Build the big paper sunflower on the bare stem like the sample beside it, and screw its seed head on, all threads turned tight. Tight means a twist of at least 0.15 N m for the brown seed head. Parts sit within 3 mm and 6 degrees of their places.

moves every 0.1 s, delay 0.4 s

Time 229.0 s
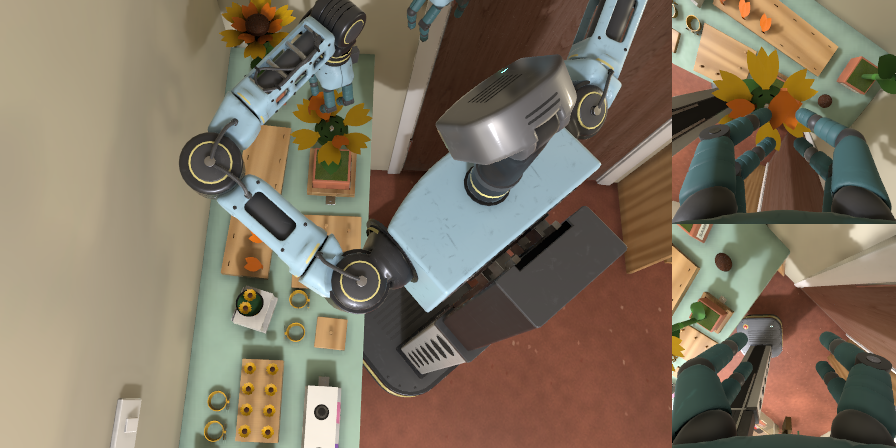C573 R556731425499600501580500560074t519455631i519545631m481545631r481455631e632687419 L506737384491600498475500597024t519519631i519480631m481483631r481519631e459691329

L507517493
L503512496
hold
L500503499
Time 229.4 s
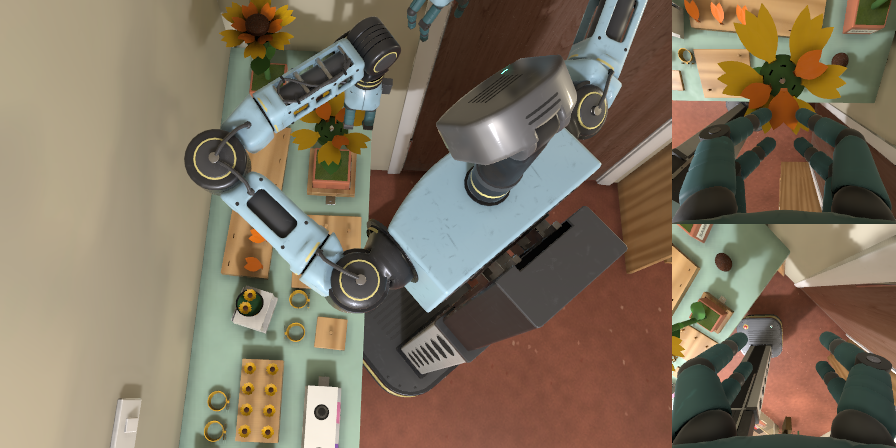C573 R556731425499600501580500560074t519455631i519545631m481545631r481455631e632687419 L517742377492600501511500599024t519519631i519480631m481483631r481519631e460694331

hold
Li500503500
hold
hold
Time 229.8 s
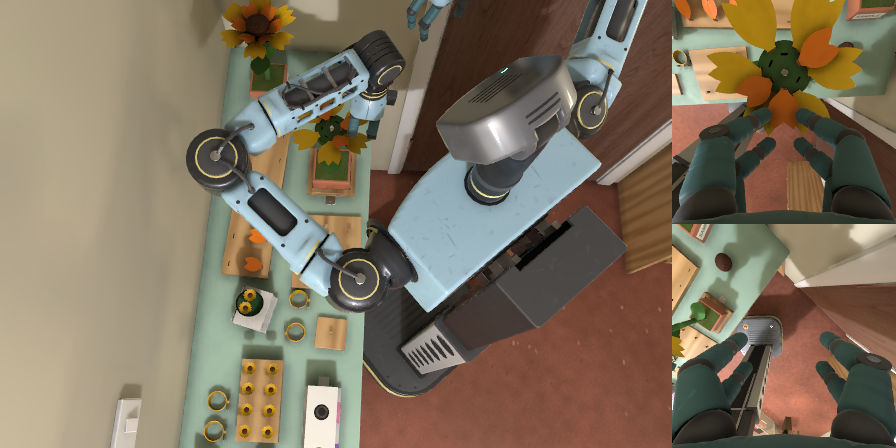C573 R556731426499600501580500560074t519455631i519545631m481545631r481455631e632687419 L518746376493600501513500599023t519519631i519480631m481483631r481519631e460695332

hold
L500499499
L500499500
L500500500
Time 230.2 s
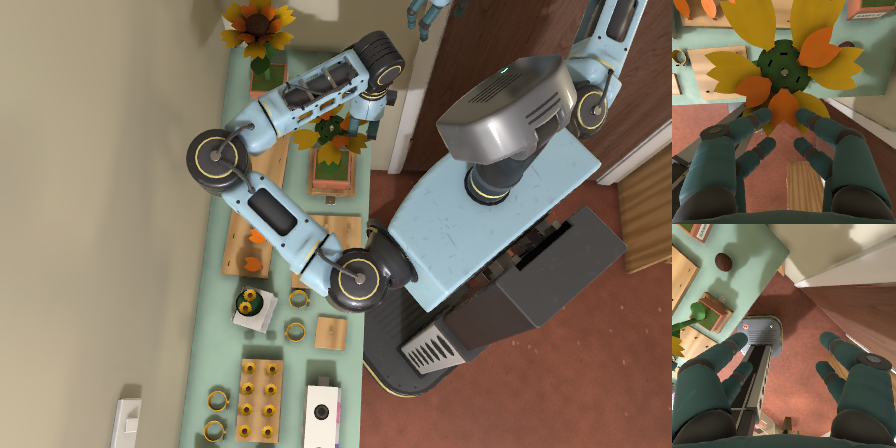C573 R556731426499600501580500560074t519455631i519545631m481545631r481455631e632687419 L518746376493600501513500599023t519519631i519480631m481483631r481519631e460695332

L500501499
L500503498
L500505498
L501506499500498503500
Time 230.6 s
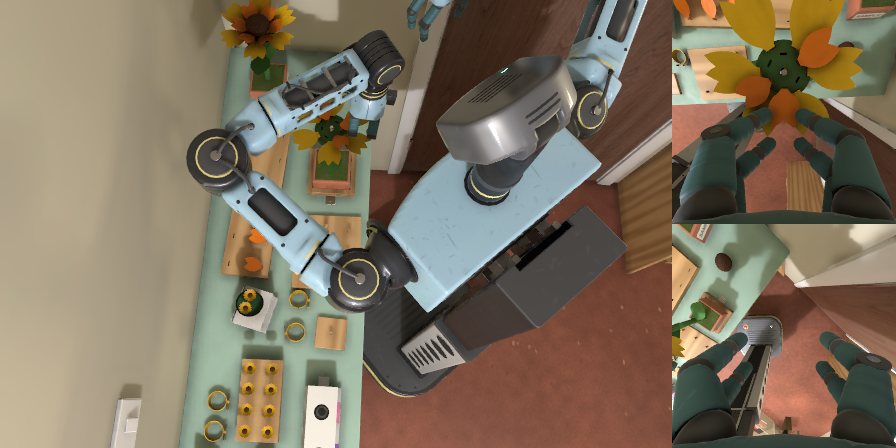C573 R556731425499600501580500560074t519455631i519545631m481545631r481455631e632687419 L518746377493600501513500599023t519519631i519480631m481483631r481519631e460695332

L502507500500497505500
L502506500500497505500
L501504500500498503500
L500503499
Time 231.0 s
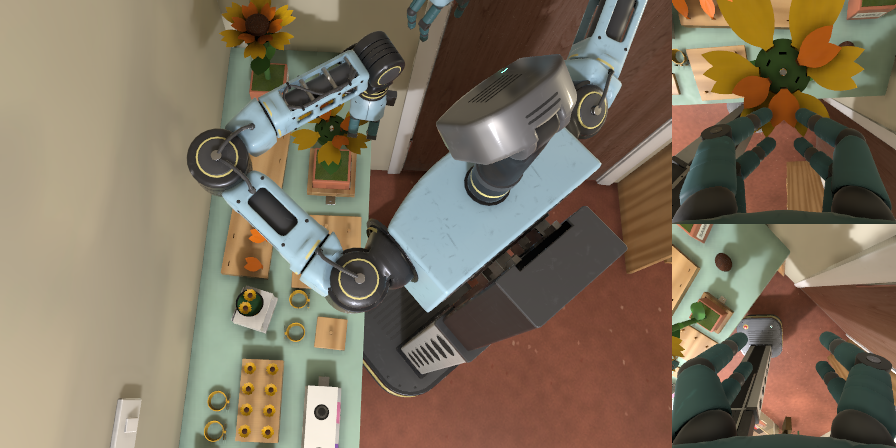C573 R556731425499600501580500560074t519455631i519545631m481545631r481455631e632687419 L518748377492600501513500599023t519519631i519480631m481483631r481519631e460696332

hold
L500501498
hold
hold
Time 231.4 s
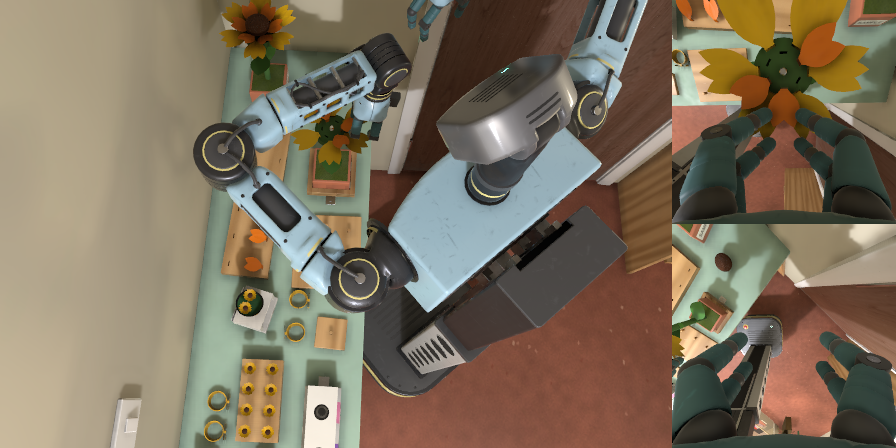C573 R556731426499600501580500560074t519455631i519545631m481545631r481455631e632687419 L519750377488599501510501600023t519519631i519480631m481483631r481519631e462696334

hold
hold
hold
hold
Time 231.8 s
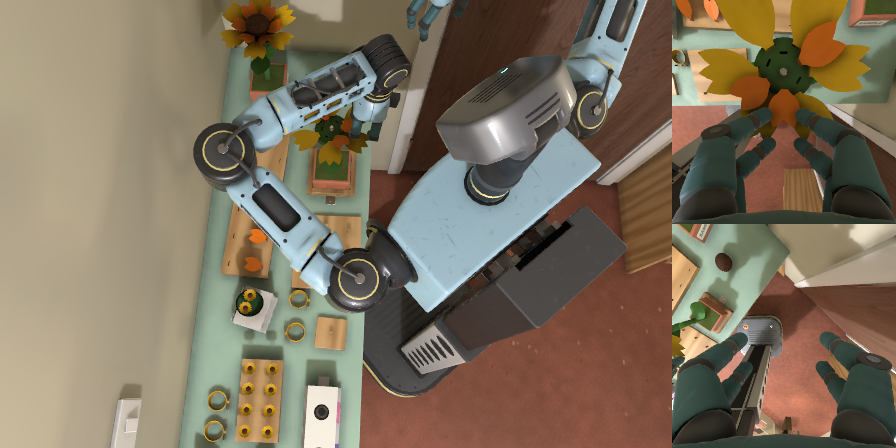C573 R556731425499600501580500560074t519455631i519545631m481545631r481455631e632687419 L519750377488599501510501600023t519519631i519480631m481483631r481519631e462696334

Lt500499500i500502499
Li500501500
Lt500501500i500499500m500499500r500501500
Lt500503500i500497500m500497500r500503500
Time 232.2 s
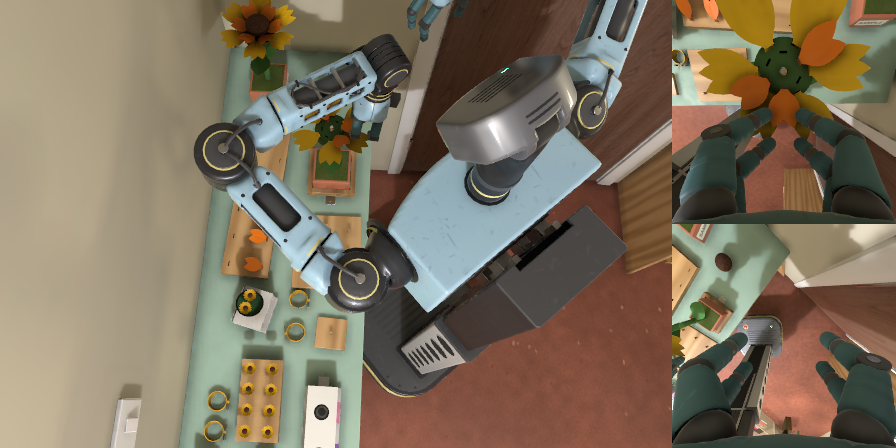C573 R556731425499600501580500560074t519455631i519545631m481545631r481455631e632687419 L519750377488599501510501600023t519519631i519480631m481483631r481519631e462696334

hold
Lm500496500r500502500
L500498498m500496500
L500490498r500501500
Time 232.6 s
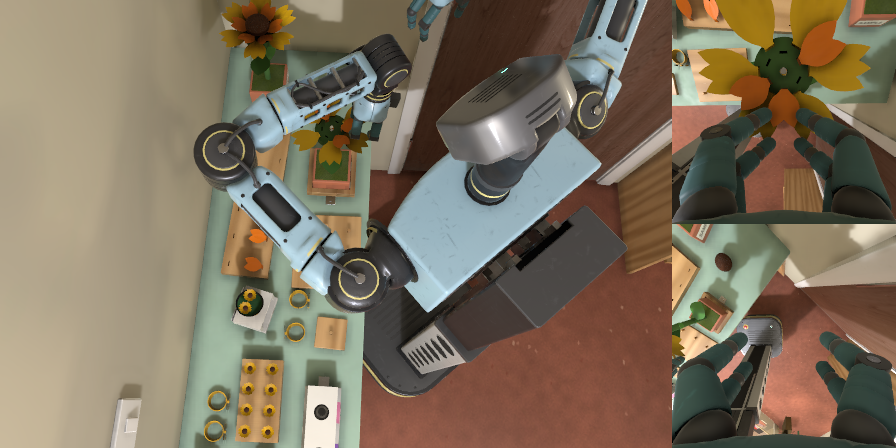C573 R556731426499600501580500560074t519455631i519545631m481545631r481455631e632687419 L519750377488599501510501600026t519521631i519479631m481482631r481520631e462696334

L499480498500499500500
L495465496500494500500
L489453493500487500500e497475488
L479446487500474500500e494463477
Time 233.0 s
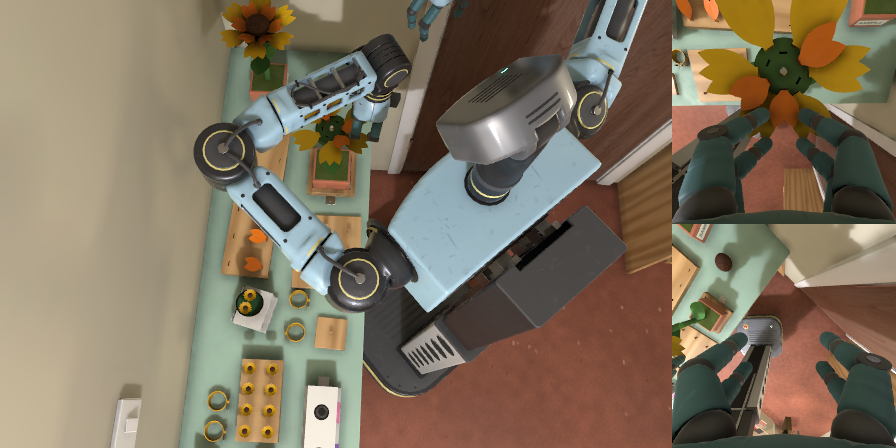C573 R556731426499600501580500560074t519455631i519545631m481545631r481455631e632687419 L519749377488599501510501600029t519522631i519477631m481478631r481522631e462695334

L471447482500461499500t500501500e490462468
L463454477500449499500e485471462
L459464475500443498500e481482459
L455477473501440498500e478491454
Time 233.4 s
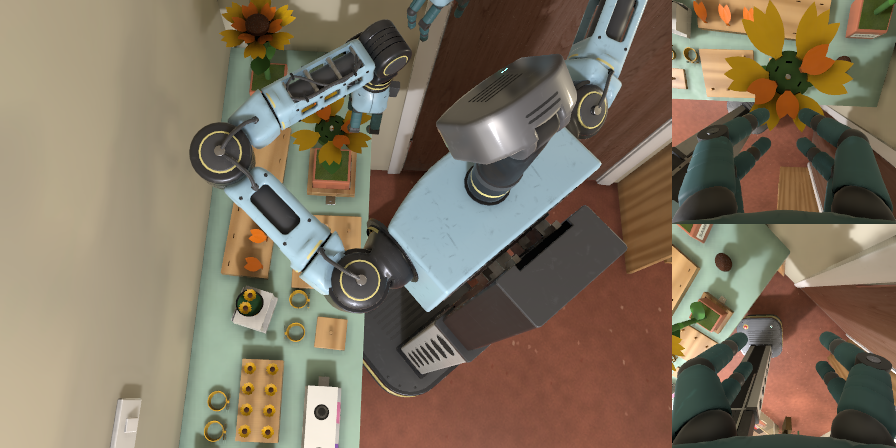C573 R556731426499600501580500560074t519455631i519545631m481545631r481455631e632687419 L516736376488599499497500600029t519522631i519477631m481477631r481523631e461688331

L453489471501440498500e477499451
L453504470501440499500e477506448
L453516469501440499500e478513445
L454530470502442500500e481519446
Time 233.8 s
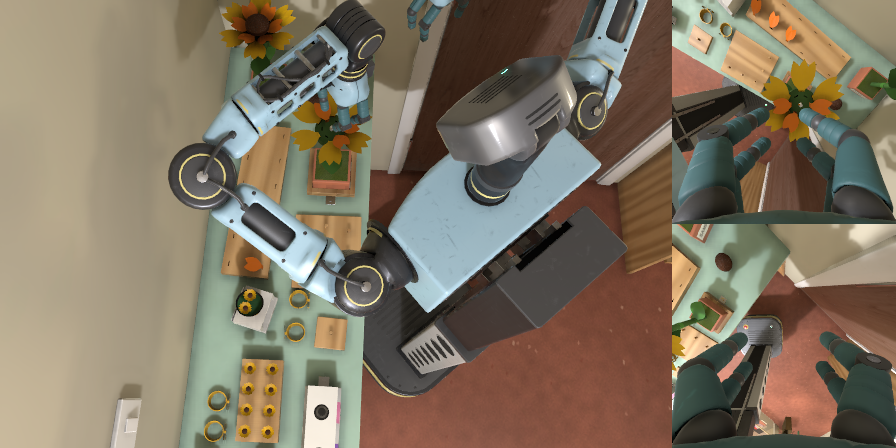C573 R556730425499600501580500560074t519455631i519545631m481545631r481455631e632687419 L503723368492600494441500581030t519523631i519477631m481477631r481523631e455680317

L456541471502444500500e484524447
L460550473502447500500e488527451
L464557475501449501500e491530456
L468562476501451501500e494533459
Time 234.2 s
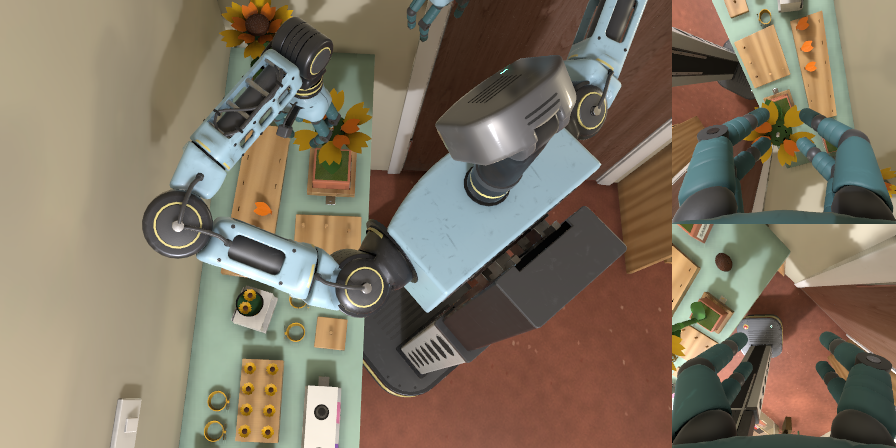C573 R556731425499600501580500560074t519455631i519545631m481545631r481455631e632687419 L488726359499600493403501525030t519523631i519477631m481477631r481523631e447684299

L471566478501453502500
L473568479502454502500
L475570480502455502500
L476571481502456502500
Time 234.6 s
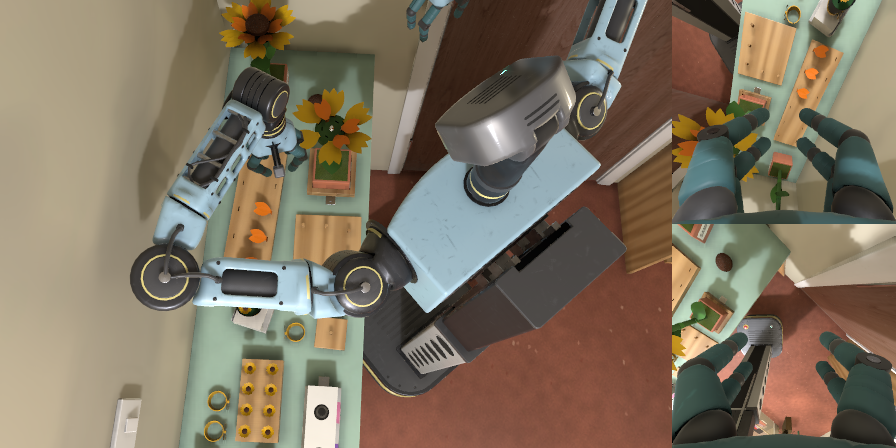C573 R556731425499600501580500560074t519455631i519545631m481545631r481455631e632687419 L475744351502600496406501466030t519523631i519477631m481477631r481523631e443693283

L478571482501457502500
L478570483501459503500
L479568484501463503500e501514494
L481560485501471503500e501511498
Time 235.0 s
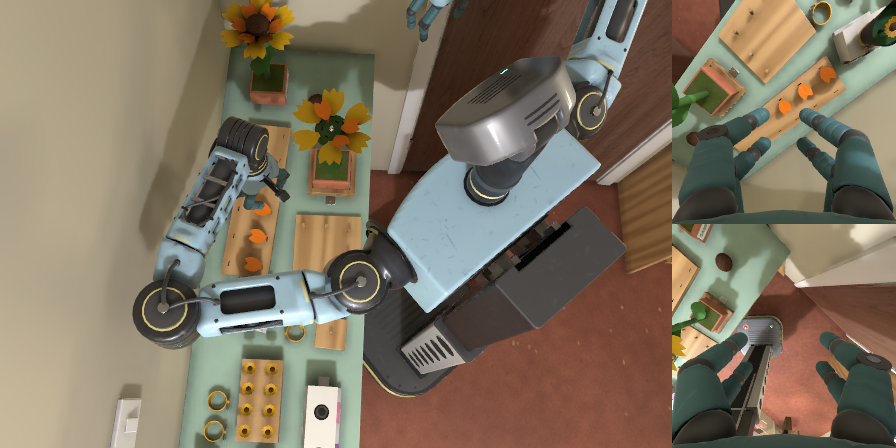C573 R556730425499600501580500560074t519455631i519545631m481545631r481455631e632687419 L466768345503600499436501424030t519523631i519477631m481477631r481523631e444703273

L482550487501479502500e501511500
L485536489500487501500e500508499
L488524491500493501500
L493513494
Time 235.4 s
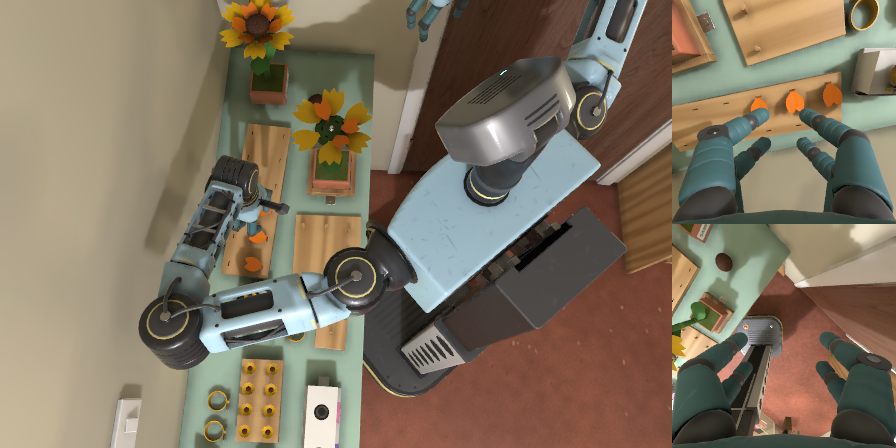C573 R556731425499600501580500560074t519455631i519545631m481545631r481455631e632687419 L458791340500600500474500403030t519523631i519477631m481477631r481523631e444709270

L496505497
hold
L500500499
hold
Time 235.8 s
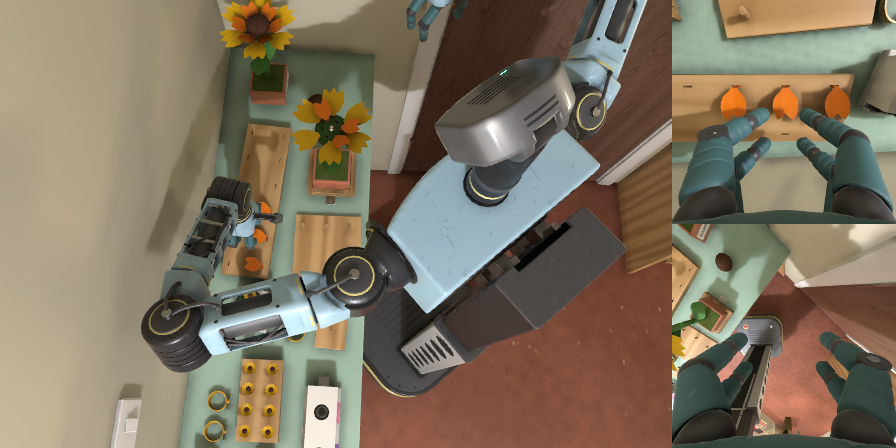C573 R556731425499600501580500560074t519455631i519545631m481545631r481455631e632687419 L454801337500600500486500401030t519523631i519477631m481477631r481523631e444711269

hold
L501500499500499500500
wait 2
L500499500
hold
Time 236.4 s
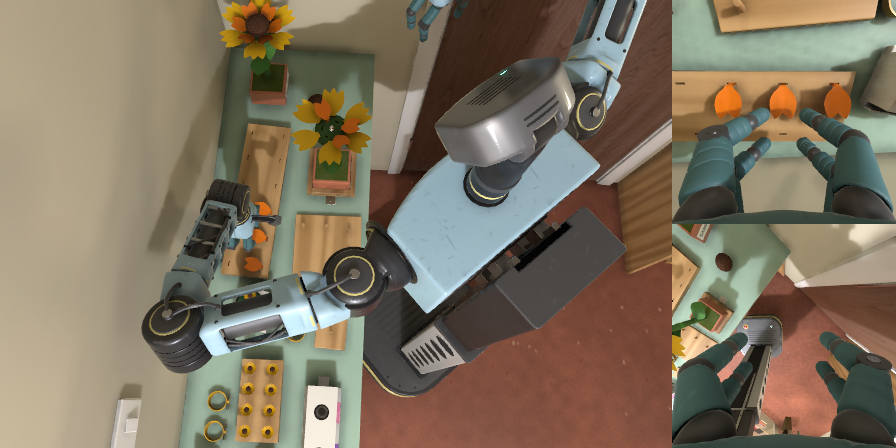C573 R556730425499600501580500560074t519455631i519545631m481545631r481455631e632687419 L453801337499600500486500401030t519523631i519477631m481477631r481523631e444712269

hold
L501506500t500503500i500497500m500497500r500503500
L501512500500500501500
L501516499t500502500
L501514499
L501510499
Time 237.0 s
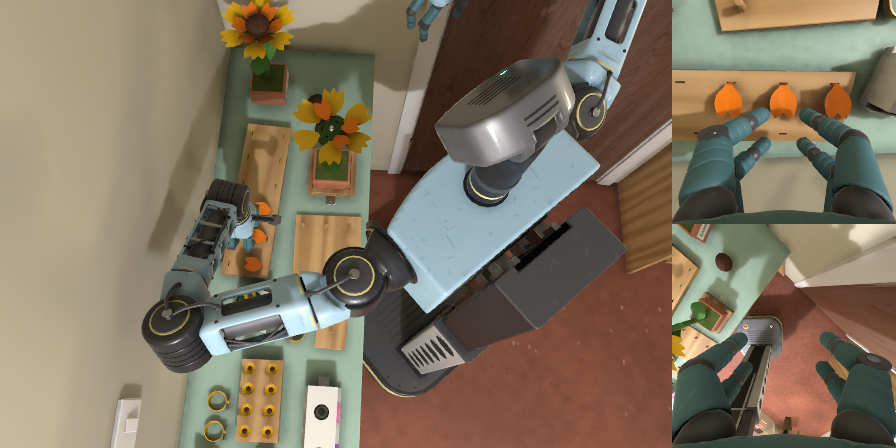C573 R556730425499600501580500560074t519455631i519545631m481545631r481455631e632687419 L453801337499600500487500401030t519524631i519477631m481477631r481523631e444712269

L501506499
hold
hold
hold
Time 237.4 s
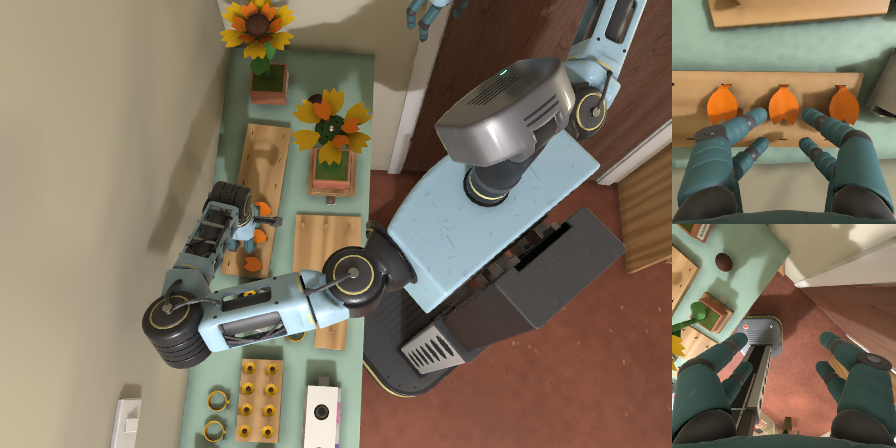C573 R556731425499600501580500560074t519455631i519545631m481545631r481455631e632687419 L453806337499600500487499401036t519526631i519474631m481474631r481525631e444713271

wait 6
L501499500
hold
hold
Lt500495500i500505500m500504500r500496500
hold
Lt500495500i500505500m500504500r500496500
Lt500497500i500504500m500504500r500496500
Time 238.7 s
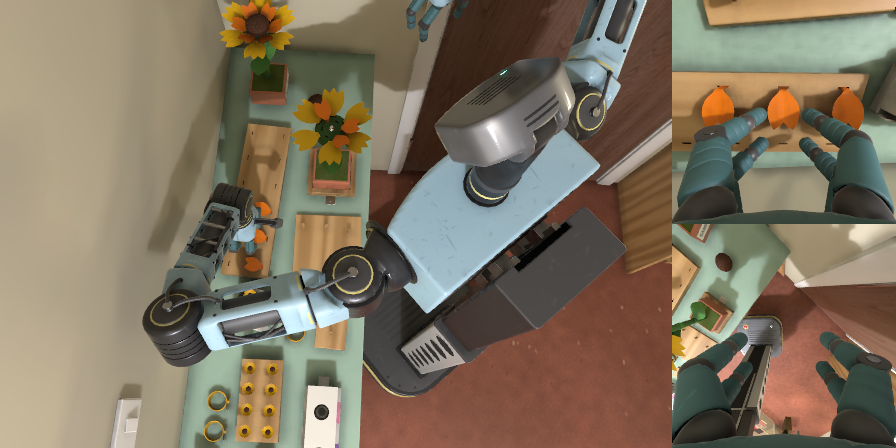C573 R556730425499600501580500560074t519455631i519545631m481545631r481455631e632687419 L453807337499600500487500401036t519526631i519474631m481474631r481526631e444713272

Lt500499500i500503499m500502500r500498500
Lt500499500
L500497500t500498500i500503499m500501500r500499500
L500491500
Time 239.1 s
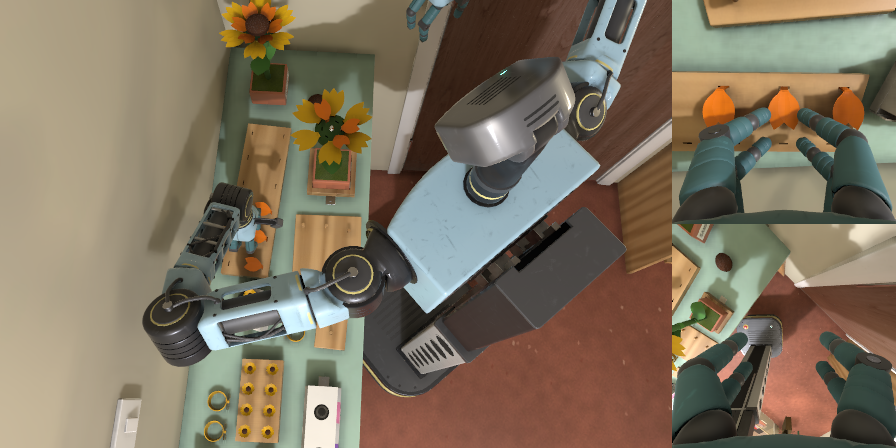C573 R556730425499600501580500560074t519455631i519545631m481545631r481455631e632687419 L453807337499600500487500401025t519521631i519479631m481479631r481521631e444713272

L500482500
L500473500t500498499m500501500r500499500
L500461502
L502449504500499500500
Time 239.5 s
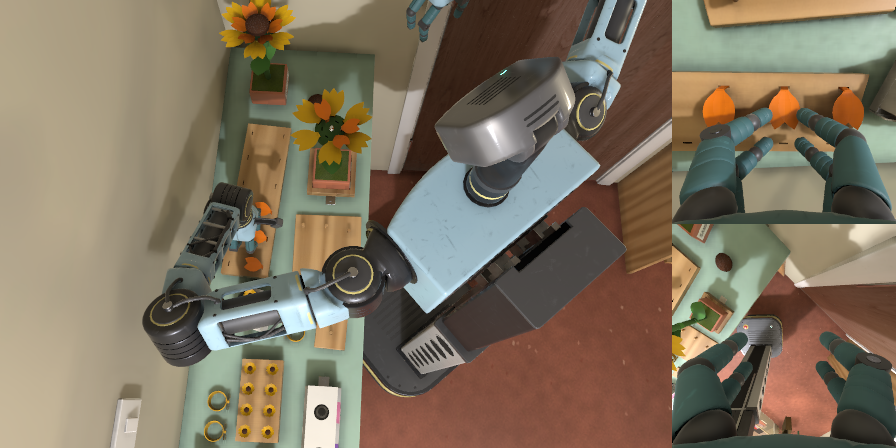C573 R556730425499600501580500560074t519455631i519545631m481545631r481455631e632687419 L453806337499600500487500401024t519520631i519480631m481480631r481520631e444713272

L505437507500499501500
L509428511500499501500
L513423516500499501500e499479506
L518423521500498501500
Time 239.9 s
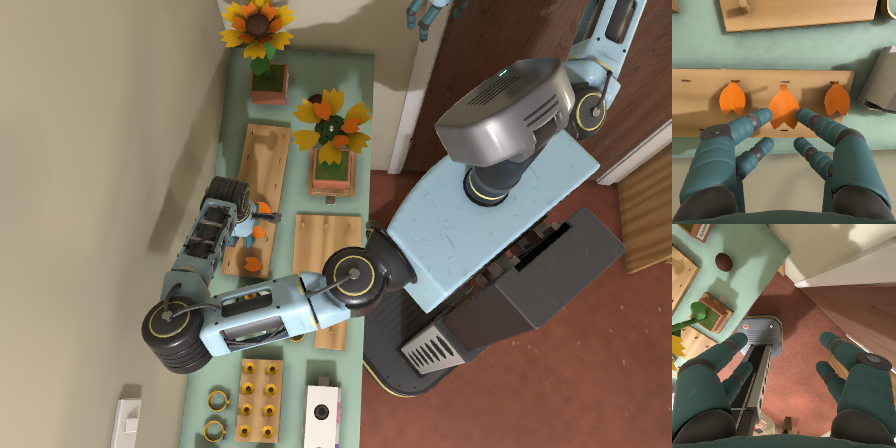C573 R556730425499600501580500560074t519455631i519545631m481545631r481455631e632687419 L453795338499600500487500401024t519520631i519480631m481481631r481519631e445711268

L522425526
L527429531499498501500
L532434537500498501500
L538441544500498501500
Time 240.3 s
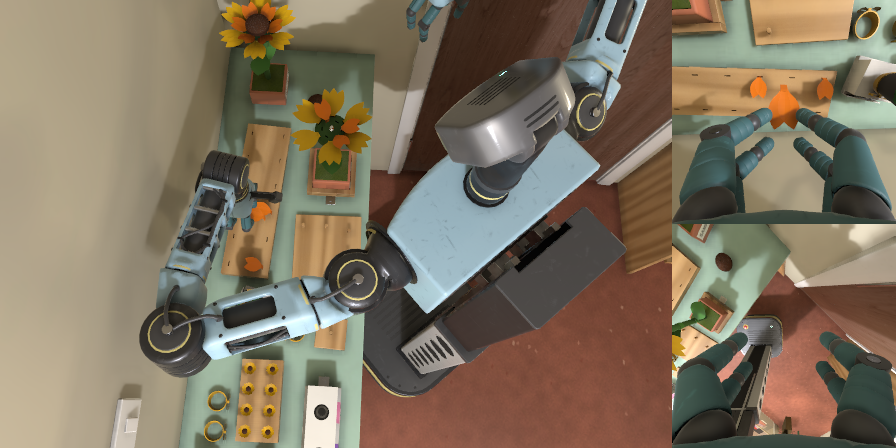C573 R556730425499600501580500560074t519455631i519545631m481545631r481455631e632687419 L457771343497600501488500401024t519520631i519480631m481481631r481519631e445705268

L543451549500498501500
L547462554500498501500e509470572
L547476554500498501500
L544491551501498501500
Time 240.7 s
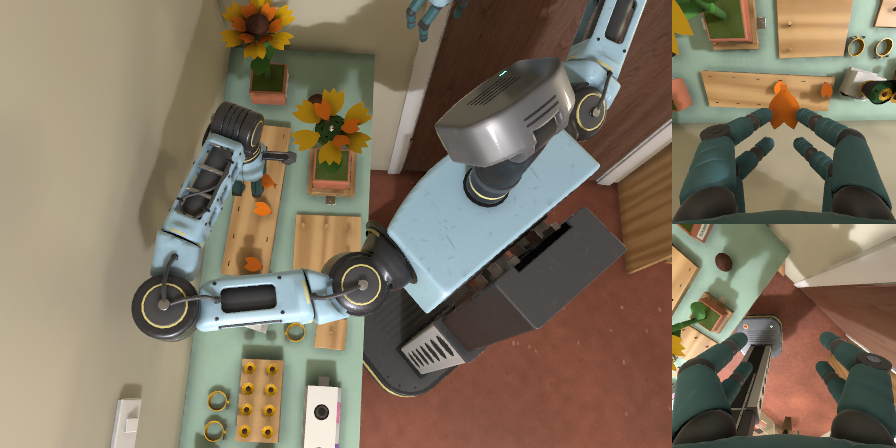C573 R556730425499600501580500560074t519455631i519545631m481545631r481455631e632687419 L466749354496600500491500400024t519520631i519480631m481481631r481519631e443696281

L536504542501499501500
L526514530
L516517517
L508517508
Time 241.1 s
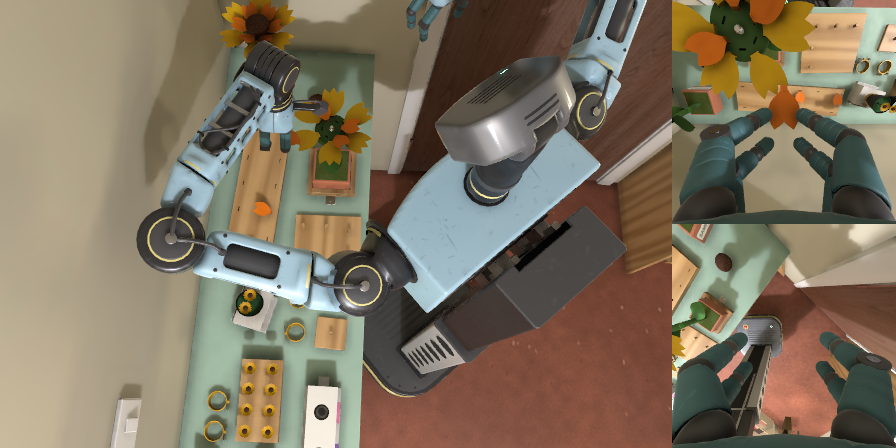C573 R556731425499600501580500560074t519455631i519545631m481545631r481455631e632687419 L481739371494600499493499400024t519520631i519480631m481481631r481519631e447687304

L503512502
hold
L500503499
L500501499
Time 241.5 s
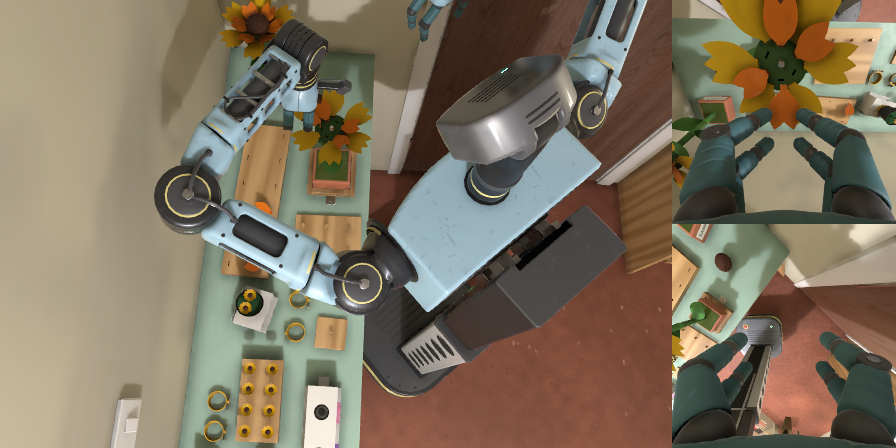C573 R556731426499600501580500560074t519455631i519545631m481545631r481455631e632687419 L488744379493600500493499400024t519520631i519480631m481481631r481519631e451688315

hold
hold
hold
hold
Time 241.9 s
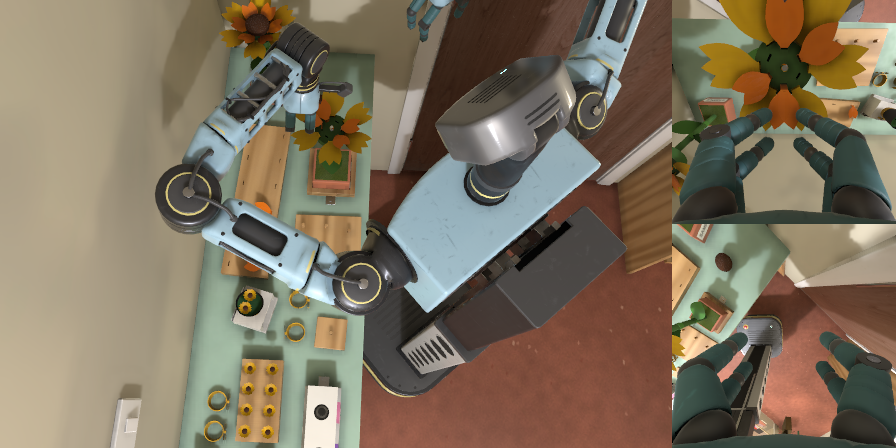C573 R556731425499600501580500560074t519455631i519545631m481545631r481455631e632687419 L488746380493600500493500400024t519520631i519480631m481481631r481519631e451689315

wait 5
L500500498
hold
hold
hold
hold
L500500498
L500501498
L500502498
L500504498
L500505498
L500507499498499501500
L501507500496498501500
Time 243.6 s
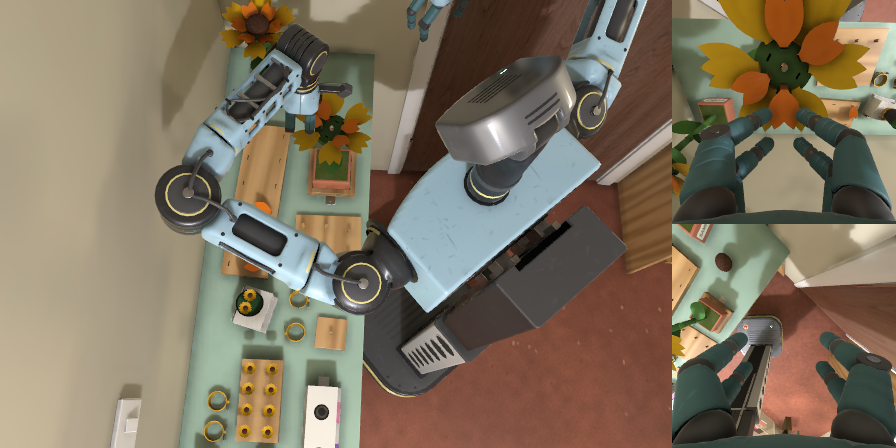C573 R556731425499600501580500560074t519455631i519545631m481545631r481455631e632687419 L488746379493600500493500400024t519520631i519480631m481481631r481519631e450689315

L501507500
L501506500
L500504499
L500503498
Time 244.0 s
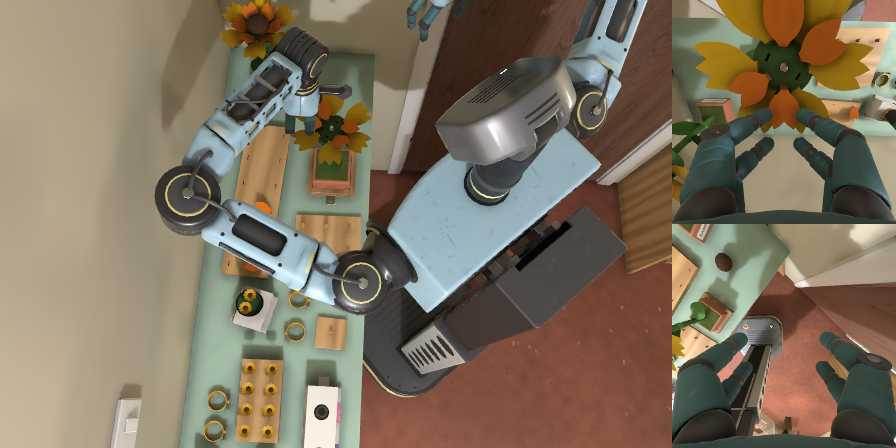C573 R556731425499600501580500560074t519455631i519545631m481545631r481455631e632687419 L488748379493600499494499400024t519520631i519480631m481481631r481519631e451690316

L500501498500500500500
hold
hold
hold
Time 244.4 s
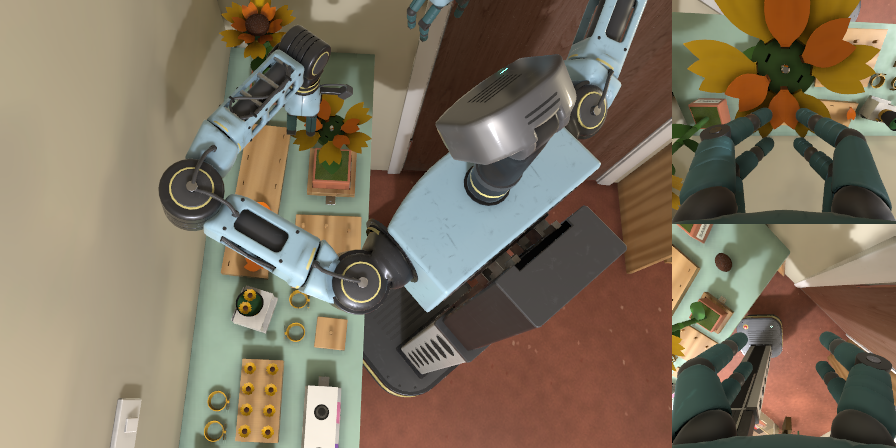C573 R556731426499600501580500560074t519455631i519545631m481545631r481455631e632687419 L488750380493600496495496400024t519520631i519480631m481481631r481519631e451691317

hold
hold
hold
hold
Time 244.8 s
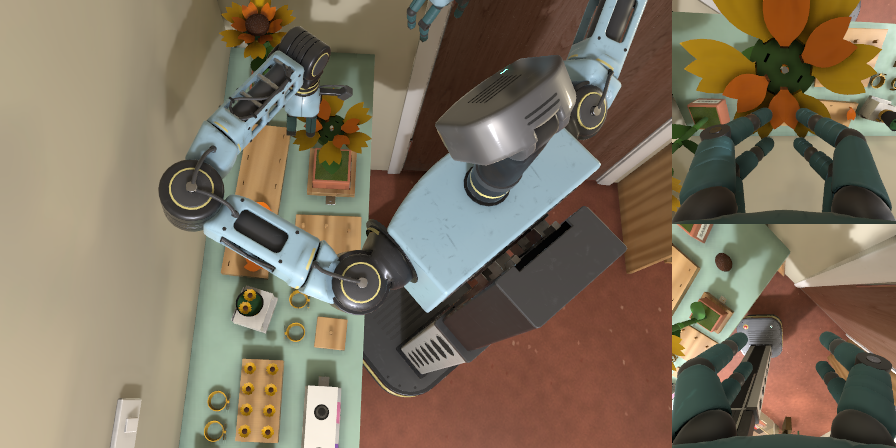C573 R556731425499600501580500560074t519455631i519545631m481545631r481455631e632687419 L488750379493600496495496400024t519520631i519480631m481481631r481519631e451691317

Lt500499500i500501500
Lt500499500i500499500
Lt500502500i500498500m500498500r500502500
Li500498500m500497500r500503500
Lt500502500
Lr500502500
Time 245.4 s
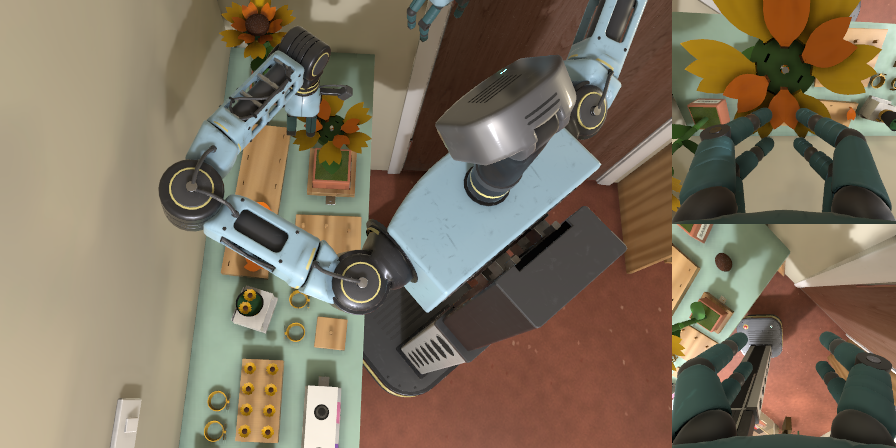C573 R556731425499600501580500560074t519455631i519545631m481545631r481455631e632687419 L488750379493600496495496400024t519520631i519480631m481481631r481519631e451691317

L500495499t500501500m500499500e502495501
L500487499i500499500m500499500r500501500
L499480497t500501500
L497478495
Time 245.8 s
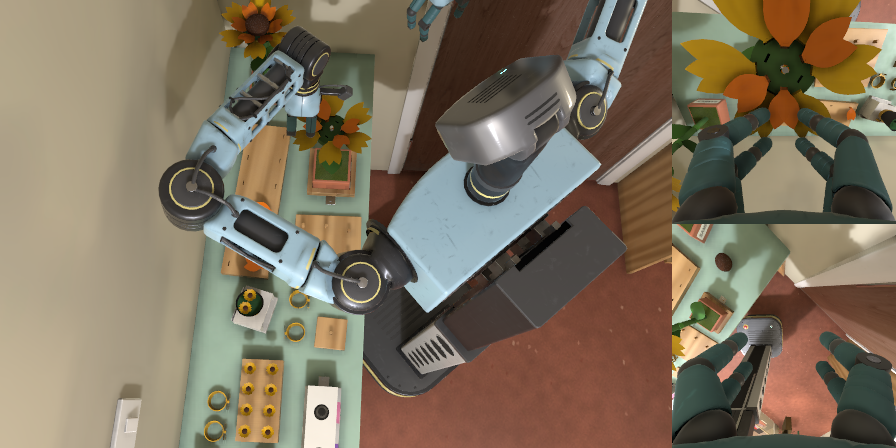C573 R556731425499600501580500560074t519455631i519545631m481545631r481455631e632687419 L488750379493600496495496400028t519522631i519478631m481478631r481521631e451691317

L491481488
L483488478500501500500
L473498467
L464510456501502500500r500501500e482510448
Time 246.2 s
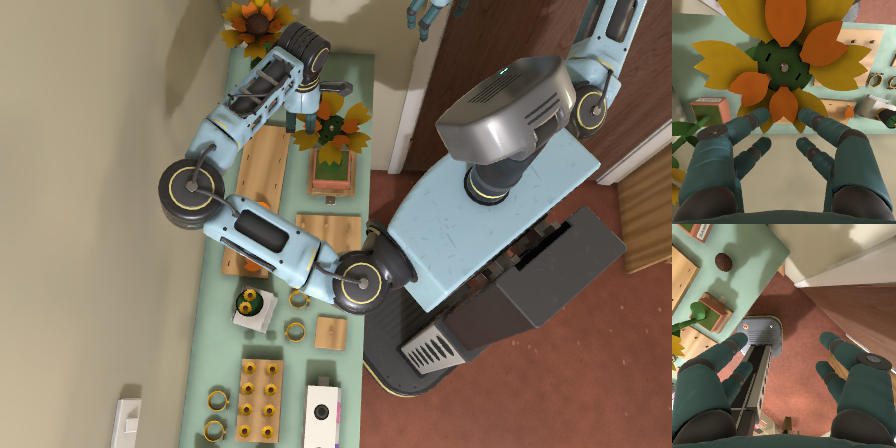C573 R556731425499600501580500560074t519455631i519545631m481545631r481455631e632687419 L488745379493600497495496400030t519523631i519477631m481478631r481522631e451688316

L458523452501502500500e483516441
L456536451501502500500e486522438
L459548457501502500500e491527446
L464559464500503501500e494529454
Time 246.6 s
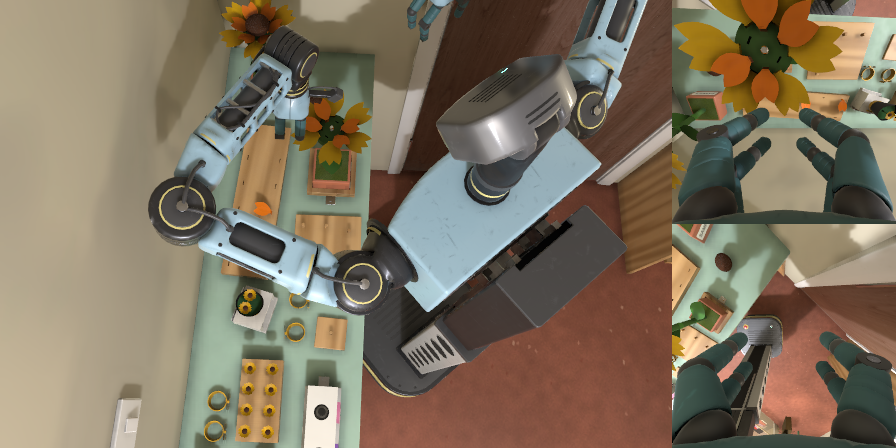C573 R556731426499600501580500560074t519455631i519545631m481545631r481455631e632687419 L480743371493600497494497400030t519523631i519477631m481478631r481523631e447689305

L470567474500503501500e497527468
L476572484501503501500
L482573493
L488572500501502500500
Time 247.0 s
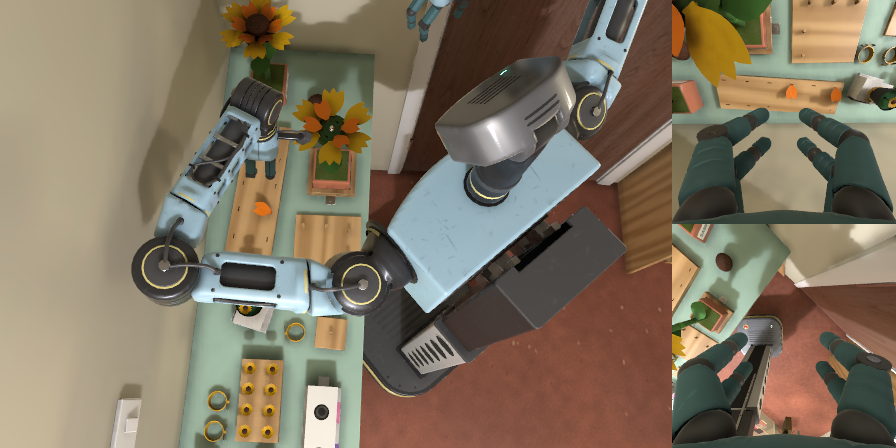C573 R556730425499600501580500560074t519455631i519545631m481545631r481455631e632687419 L466757357493600499491499400030t519523631i519477631m481478631r481523631e443697286

L492566503501502500500
L494557504
L495545502e500514513
L495532500501501501500e500509508
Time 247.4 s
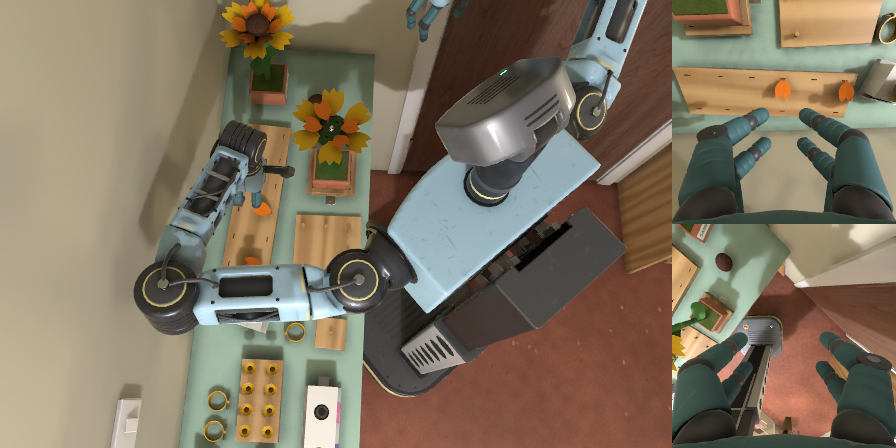C573 R556730425499600501580500560074t519455631i519545631m481545631r481455631e632687419 L459781353493600500489499401030t519523631i519477631m481477631r481523631e442706282

L496520498e500504505
L497510498
L499504499501500500500
hold
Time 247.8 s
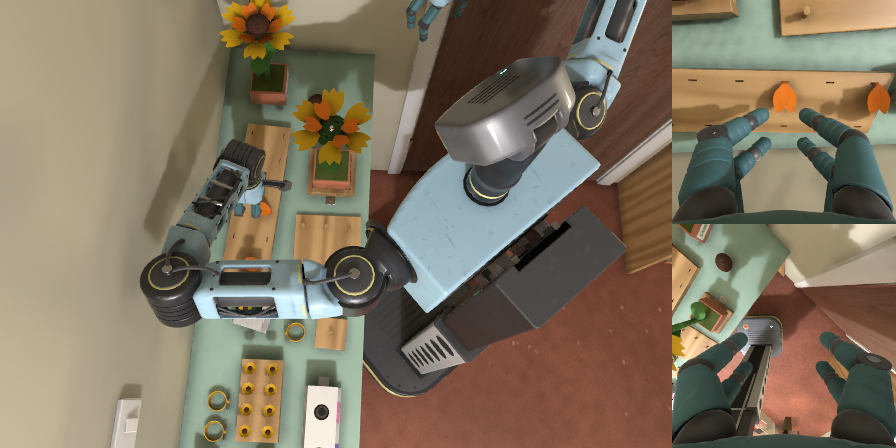C573 R556730425499600501580500560074t519455631i519545631m481545631r481455631e632687419 L456798354493600500487499401030t519523631i519477631m481477631r481523631e442711287

hold
hold
hold
hold
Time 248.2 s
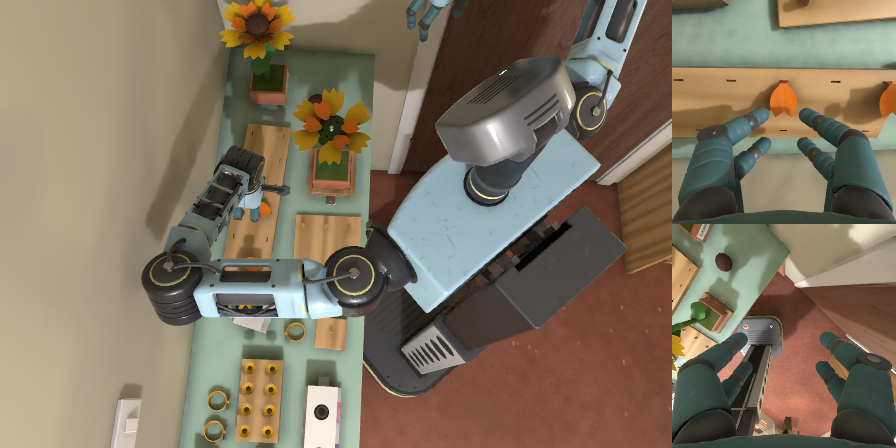C573 R556730425499600501580500560074t519455631i519545631m481545631r481455631e632687419 L456801354493600501487500401030t519523631i519477631m481477631r481523631e442712287

hold
hold
L501506499t500503500i500497500m500496500r500503500
L501512499500500501500
L501516499
L501515499
L501511499
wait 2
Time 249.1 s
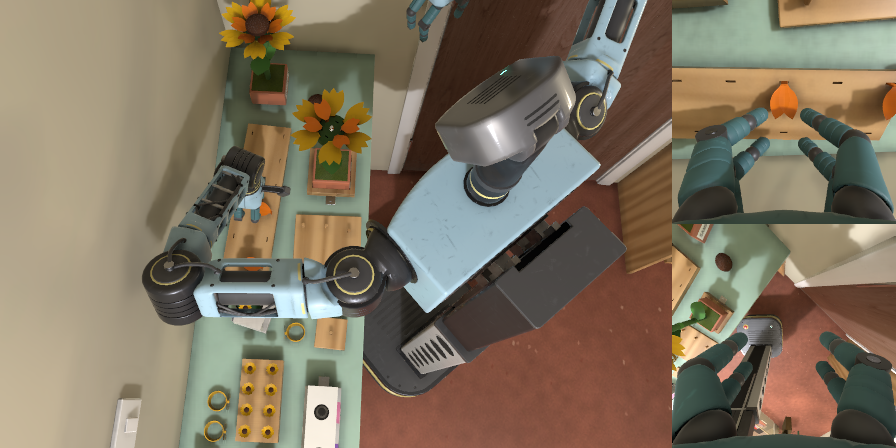C573 R556730425499600501580500560074t519455631i519545631m481545631r481455631e632687419 L456803354492600501487500401035t519525631i519475631m481475631r481525631e442713288

hold
L500500499
hold
hold
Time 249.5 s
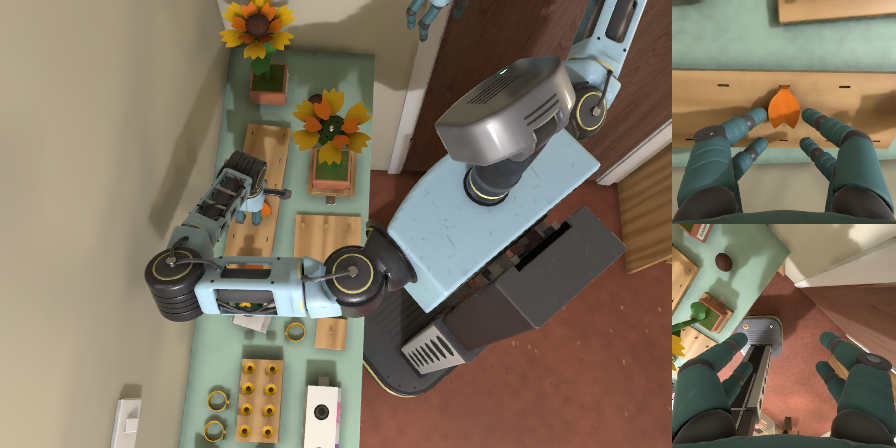C573 R556731425499600501580500560074t519455631i519545631m481545631r481455631e632687419 L456807354492600501487500401036t519526631i519474631m481474631r481526631e442714289

Lt500495500i500505500m500504500r500496500
hold
Li500505500m500504500r500496500
Lt500497500i500504500m500504500r500496500
Lt500499500i500502500m500501500r500499500
Lt500498500i500503499m500502500r500498500
